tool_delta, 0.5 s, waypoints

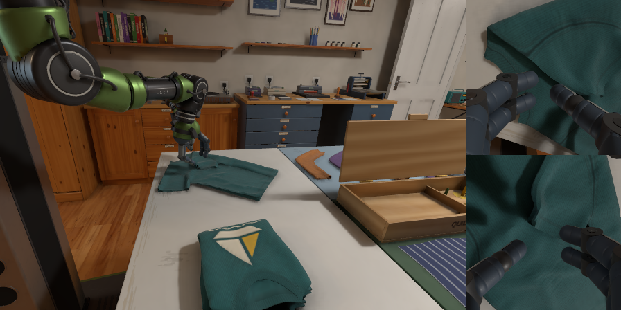R -113 304 729, 23 91 34, 65 -40 64, 32, tips 0 -25 146, 12 23 147, -12 24 146. L -163 302 831, 17 97 -14, 65 -22 -73, 11, tips 0 15 145, 12 -14 147, -12 -14 147. Base. Camera 362, 1 37 93, 100 -3 0

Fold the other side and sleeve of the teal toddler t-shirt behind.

R426505484506502488501t500500500i500500500m500500500 L461547489509496530507t500505500i500496500m500496500 B500500500
